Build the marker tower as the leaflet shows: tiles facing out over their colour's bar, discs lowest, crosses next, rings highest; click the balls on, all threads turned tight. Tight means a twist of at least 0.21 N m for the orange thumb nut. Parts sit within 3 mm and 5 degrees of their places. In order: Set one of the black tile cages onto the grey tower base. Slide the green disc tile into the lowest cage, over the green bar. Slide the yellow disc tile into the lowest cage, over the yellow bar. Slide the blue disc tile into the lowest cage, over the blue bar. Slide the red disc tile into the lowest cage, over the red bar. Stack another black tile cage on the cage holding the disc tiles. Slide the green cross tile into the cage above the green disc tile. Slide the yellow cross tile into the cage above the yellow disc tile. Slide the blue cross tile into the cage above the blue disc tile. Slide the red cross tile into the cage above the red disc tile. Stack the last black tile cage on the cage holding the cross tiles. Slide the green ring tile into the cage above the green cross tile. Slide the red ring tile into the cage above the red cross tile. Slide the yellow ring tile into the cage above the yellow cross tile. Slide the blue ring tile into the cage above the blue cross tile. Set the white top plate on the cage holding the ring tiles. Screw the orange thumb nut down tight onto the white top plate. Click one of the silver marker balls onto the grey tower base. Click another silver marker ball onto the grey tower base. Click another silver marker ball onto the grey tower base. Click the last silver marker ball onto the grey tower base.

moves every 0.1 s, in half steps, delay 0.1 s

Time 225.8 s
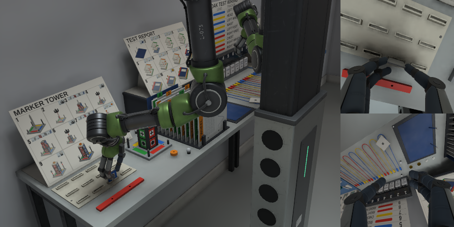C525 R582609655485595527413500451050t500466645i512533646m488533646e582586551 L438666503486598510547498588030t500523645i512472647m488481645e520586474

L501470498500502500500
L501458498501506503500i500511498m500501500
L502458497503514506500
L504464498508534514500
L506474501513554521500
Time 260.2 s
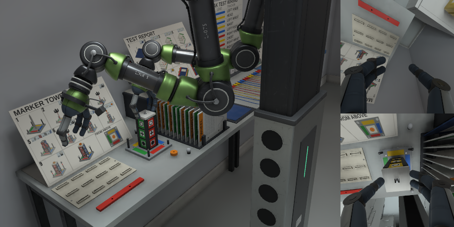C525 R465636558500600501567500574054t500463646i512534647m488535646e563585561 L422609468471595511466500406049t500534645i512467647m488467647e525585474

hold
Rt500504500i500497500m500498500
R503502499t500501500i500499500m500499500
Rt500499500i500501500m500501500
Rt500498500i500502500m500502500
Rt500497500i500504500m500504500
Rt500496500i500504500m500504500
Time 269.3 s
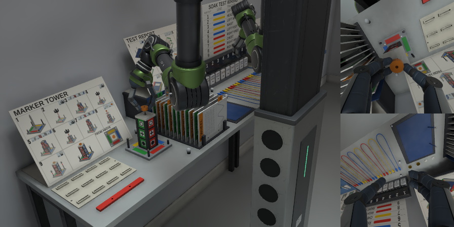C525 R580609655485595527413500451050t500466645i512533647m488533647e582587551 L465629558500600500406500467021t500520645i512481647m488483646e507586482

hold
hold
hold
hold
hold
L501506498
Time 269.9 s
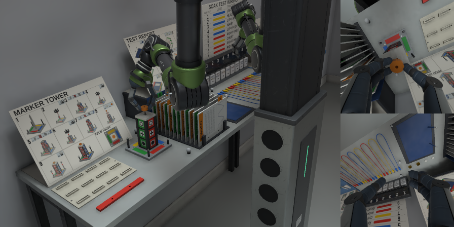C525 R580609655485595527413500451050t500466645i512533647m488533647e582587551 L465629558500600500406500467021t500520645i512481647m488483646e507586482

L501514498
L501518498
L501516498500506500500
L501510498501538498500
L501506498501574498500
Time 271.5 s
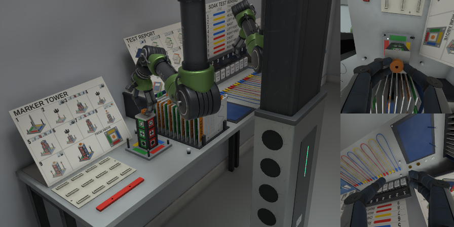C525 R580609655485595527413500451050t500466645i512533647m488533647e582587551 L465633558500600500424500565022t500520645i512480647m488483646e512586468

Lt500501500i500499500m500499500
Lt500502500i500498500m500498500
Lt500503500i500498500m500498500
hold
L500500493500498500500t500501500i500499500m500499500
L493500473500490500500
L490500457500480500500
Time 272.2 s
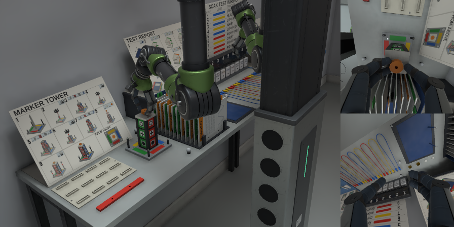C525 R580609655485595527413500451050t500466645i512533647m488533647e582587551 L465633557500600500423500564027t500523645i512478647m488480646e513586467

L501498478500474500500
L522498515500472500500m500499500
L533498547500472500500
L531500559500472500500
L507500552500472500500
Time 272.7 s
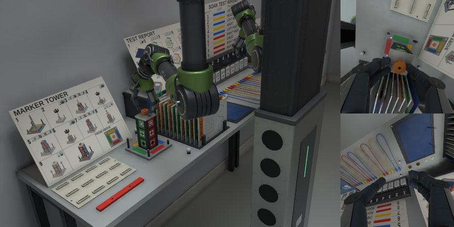C525 R580609655485595527413500451050t500466645i512533647m488533647e582587551 L468633560500600500411500546030t500525646i512478647m488479646e511587470

L477498533500472500500t500497499
L465496494500472500500t500499500
L467498458501472498500
L474500432500472500500
L481500425500472500500i500509498
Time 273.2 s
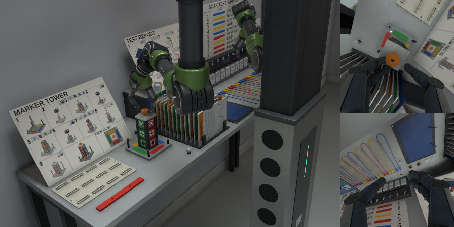C525 R580609656485595527413500451050t500466645i512533647m488533647e582587551 L463632559500600501403500526032t500523646i512471648m488477647e510587474

L506500441499472502500i500510497
L528502468499472502500i500505499
L533500510499472502500i500501500m500508499
L524500543498472499500i500499501m500503500
L509498565498472499500m500501500
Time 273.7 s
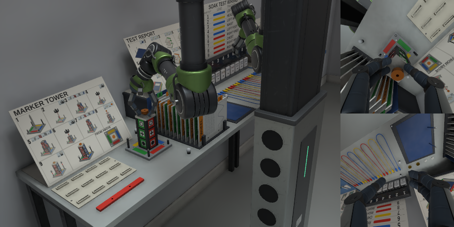C525 R580609655485595527413500451050t500466645i512533647m488533647e582587551 L466633555500600501400500504027t500523646i512479647m488479647e510587472

L499498566498472499500i500499500m500499500
L480498544500474500500
L464498511500472500500
L469498473501472498500
L490498446501472498500
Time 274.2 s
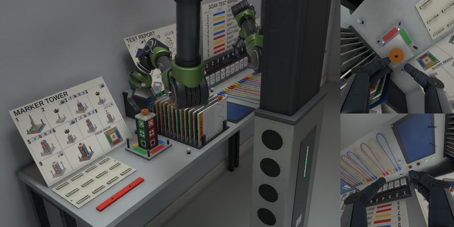C525 R580609656485595527413500451050t500466645i512533647m488533647e582587551 L462632563500600500402500483029t500523646i512475647m488478647e506586484

L509500427500472500500
L519500426499474502500i500509498
L532500449499482502500i500510498
L538502482i500504500m500508499
L523502520i500500501m500508498
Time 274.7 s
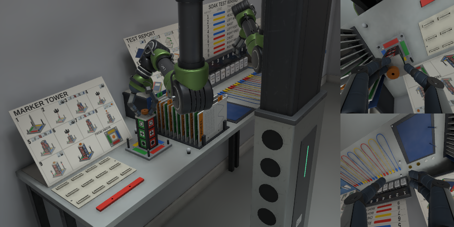C525 R580609655485595527413500451050t500466645i512533647m488533647e582587551 L467632552500600501406500466028t500523646i512480646m488476647e509587476

L502500549i500498500m500503499
L485498563m500501500
L479498562m500499501
L468498539
L463498504m500499500
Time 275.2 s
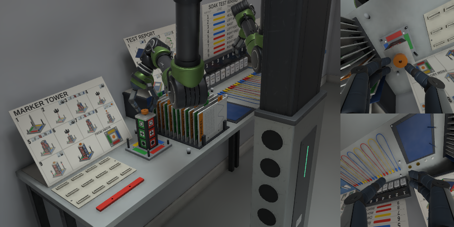C525 R580609655485595527413500451050t500466645i512533647m488533647e582587551 L464633564500600500406500467028t500524646i512478646m488478647e506586487

L477498468
L500498444
L517500429
L525502429i500509499
L532502452i500510499
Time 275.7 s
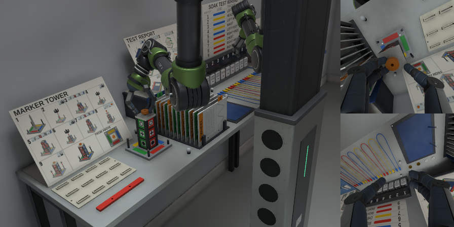C525 R580609656485595527413500451050t500466645i512533647m488533647e582587551 L464632555500600501406500466033t500523646i512475647m488471648e508587479

L538502482i500504500m500508499
L522500522i500501500m500508499
L502500549i500499500m500503500
L485498563
L481498558m500499500
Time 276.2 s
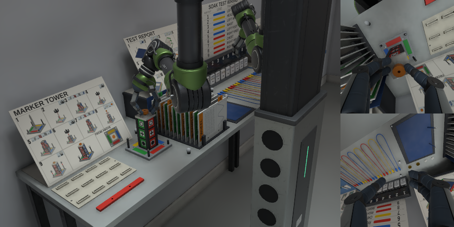C525 R580609655485595527413500451050t500466645i512533647m488533647e582587551 L467633558500600500406500466030t500526646i512479647m488479647e507586482

L486498520
L493498475
L501498459
hold
hold
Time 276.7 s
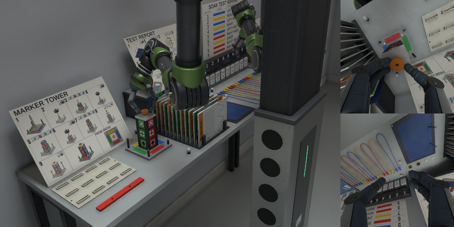C525 R580609655485595527413500451050t500466645i512533647m488533647e582587551 L465632558500600500406500467028t500523646i512478647m488478647e507587482

hold
hold
hold
hold
L482500515
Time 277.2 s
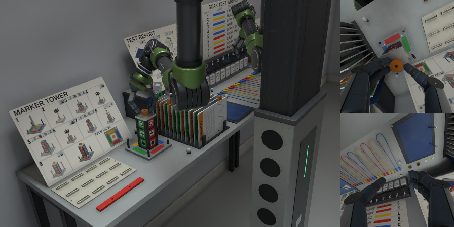C525 R580609656485595527413500451050t500466645i512533647m488533647e582587551 L465633558500600500406500467028t500523646i512478647m488478647e507587482

L468500528
L476500509
L496500475500500500500i500505499
L512500442i500508498
L521500431i500511498
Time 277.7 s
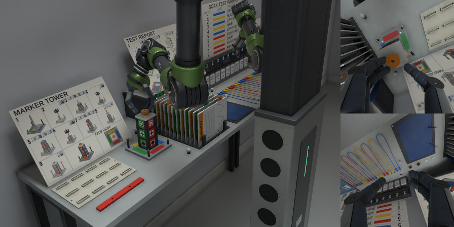C525 R580609656485595527413500451050t500466645i512533647m488533647e582587551 L463633558500600500406500467032t500523646i512471648m488476647e507587482

L533500450i500512498
L539502481i500506499m500508498
L523500520i500499500m500508498
L502500549m500503499
L485500563
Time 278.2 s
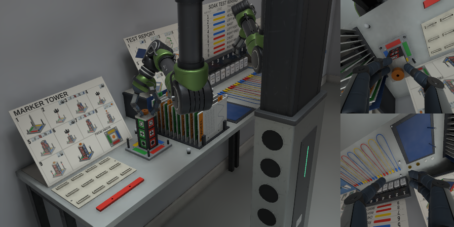C525 R580609655485595527413500451050t500466645i512533647m488533647e582587551 L468633556500600500406500467027t500523646i512480646m488479646e508587479

L479500562m500499501
L468498539
L462498506
L477498468
L500498444
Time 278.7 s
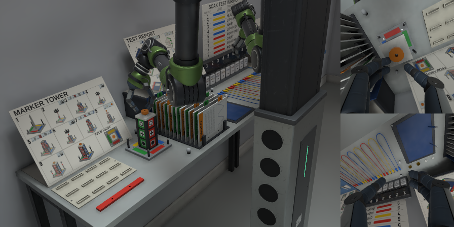C525 R580609656485595527413500451050t500466645i512533647m488533647e582587551 L461633563500600500406500467029t500523646i512476647m488478647e505586487

L517500429
L523500428i500508499
L532500452i500510498m500502499
L538502482i500504499m500508498
L522502522i500501500m500508498
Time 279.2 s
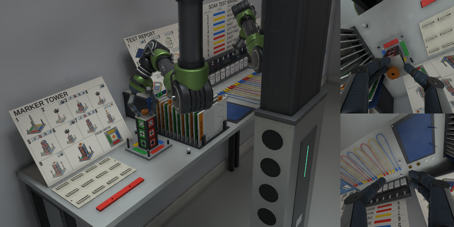C525 R580609655485595527413500451050t500466645i512533647m488533647e582587551 L467633552500600500406500466028t500523646i512479646m488476647e509587476

L502500549i500499500m500503499
L485498563m500501500
L479498562i500499500m500499500
L469498538
L463498504
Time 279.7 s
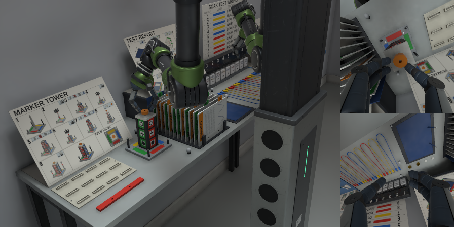C525 R580609656485595527413500451050t500466645i512533647m488533647e582587551 L464633564500600500406500467028t500524646i512478646m488478646e505586487

L477498468
L500498444
L517500429
L525502429i500509499
L532502452i500510498
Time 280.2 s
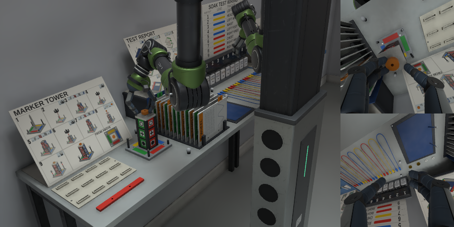C525 R580609656485595527413500451050t500466645i512533647m488533647e582587551 L464633555500600501406500467033t500523646i512475647m488471647e508587479

L538502482i500504499m500508499
L522500522i500501500m500508499
L502500549m500503500
L485498563i500499500m500501500
L479498562i500499500m500499500
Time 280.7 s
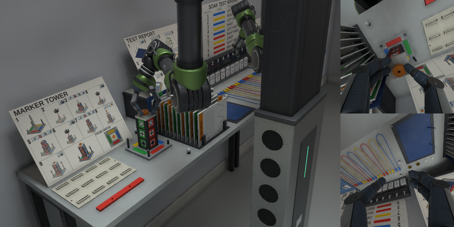C525 R580609655485595527413500451050t500466645i512533647m488533647e582587551 L467633558500600500406500466030t500526646i512479647m488479647e507586482

L468498539
L462498506
L477498468
L500498444
L517500429
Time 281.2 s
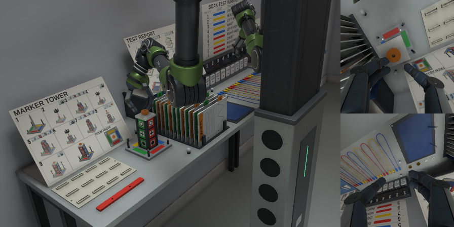C525 R580609656485595527413500451050t500466645i512533647m488533647e582587551 L462633561500600501406500467032t500523646i512470648m488478646e506586485

L521502431i500509498
L516502472i500510498
L510502515i500505499m500508499
L503500532i500501500m500509498
L500500523i500499501m500508499
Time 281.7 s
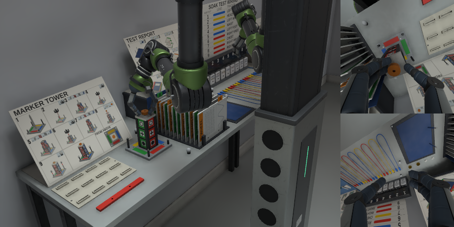C525 R580609655485595527413500451050t500466645i512533647m488533647e582587551 L465633557500600500406500467029t500523646i512480646m488475647e507587481

Lm500507499
Lm500502500
Li500499500
L504498493m500499500
L517500478m500498500
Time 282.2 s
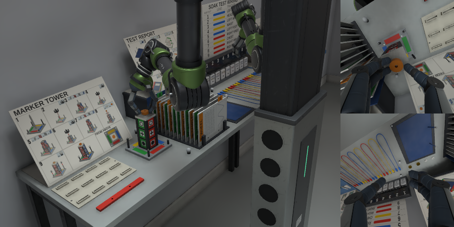C525 R580609655485595527413500451050t500466645i512533647m488533647e582587551 L465633558500600500406500467027t500523646i512478647m488480646e507587482

L530500464
L520500486
L500500523m500499500
L484498553
L477500561
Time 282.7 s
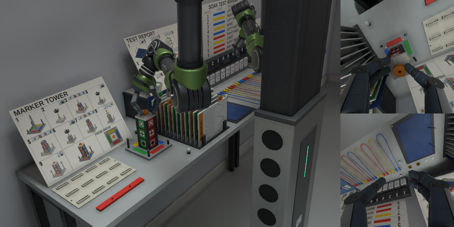C525 R580609655485595527413500451050t500466645i512533647m488533647e582587551 L467633558500600500406500466031t500526646i512478647m488478647e507586482

L467500541
L462500510t500496499
L477498471t500499500
L501498445
L517498429i500502499
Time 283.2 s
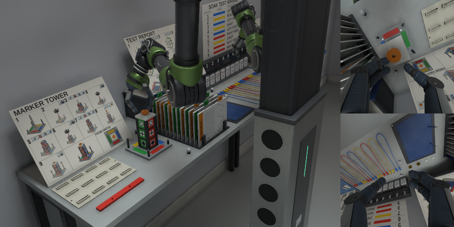C525 R580609656485595527413500451050t500466645i512533647m488533647e582587551 L462633561500600500406500467031t500523646i512471648m488478647e506586484

L523500428i500508498
L531500453i500509498
L537502484i500504500m500508499
L522500522i500501500m500508498
L502500549m500503500
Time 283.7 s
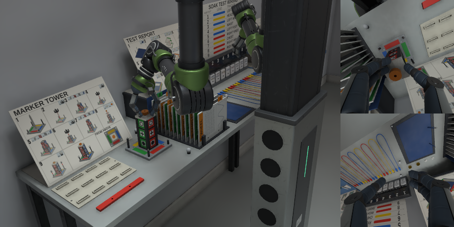C525 R580609655485595527413500451050t500466645i512533647m488533647e582587551 L468633553500600500406500467027t500523646i512479646m488478647e509587477

L485498563i500499500m500501500
L479498562m500499500
L469498538t500497499m500499500
L463498504
L477498468
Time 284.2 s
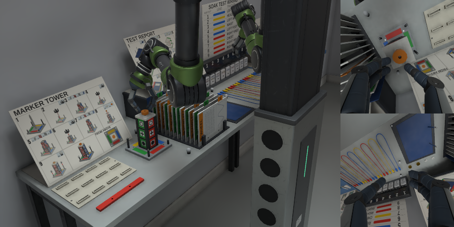C525 R580609656485595527413500451050t500466645i512533647m488533647e582587551 L462633564500600500406500467028t500523646i512478646m488478646e505586487

L499498446
L516500431
L525502429i500509498
L532502452i500510498
L539502481i500504499m500508498
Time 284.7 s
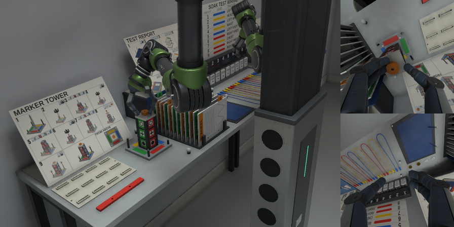C525 R580609655485595527413500451050t500466645i512533647m488533647e582587551 L465633553500600500406500466030t500523645i512478646m488473648e509587477

L523500520i500501500m500507498
L503500548i500499501m500502500
L485500563
L478498563i500499500
L468498539
